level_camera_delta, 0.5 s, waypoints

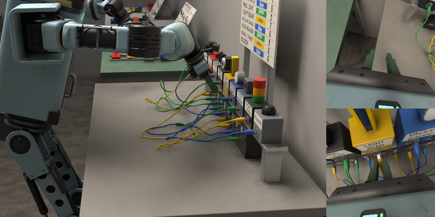R 185 504 1640, 53 85 5, 10 -1 -99, 12. L -107 454 2194, 56 83 7, 11 0 -99, 33. Base. Camera 649, 0 33 94, 100 0 0

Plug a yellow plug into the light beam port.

R512500501500500500488 B500500500
